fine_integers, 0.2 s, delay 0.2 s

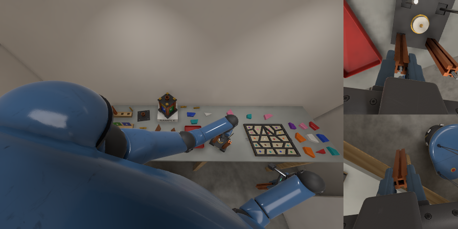R 393 -424 204, -2 -5 -100, -96 27 0, 21. L 566 -88 153, 4 -1 -100, -9 -100 1, 22. Base. Camera 92 36 945, 48 29 -83, 51 -86 0
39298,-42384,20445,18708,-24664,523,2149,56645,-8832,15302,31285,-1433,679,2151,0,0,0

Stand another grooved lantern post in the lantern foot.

39271,-42347,20508,18707,-24663,528,23,56624,-8760,14215,31285,-1436,702,49,-3,15,4
